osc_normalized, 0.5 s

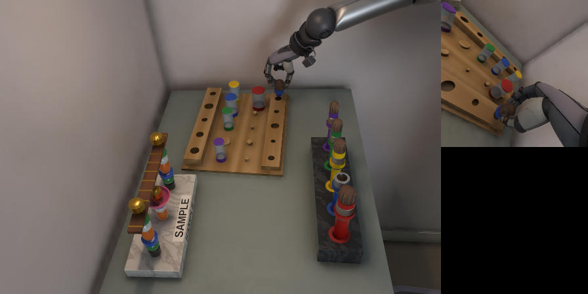R 543 -398 84, 0 -1 -100, 97 -24 0, 20, tips 13 22 104, 20 55 105, 6 55 105, -8 34 51. Base. Camera 475 486 687, 21 -70 -68, -98 -19 -10

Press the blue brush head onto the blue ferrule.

[-0.216, 0.558, 0.441, 0.010, -0.001, 0.196, 0.87, 0.000, 0.000, 0.000, 0.000, 0.000, 0.000, 0.000, 0.000, 0.000, 0.000, 0.000, -0.013, 0.000, 0.000, 0.000]
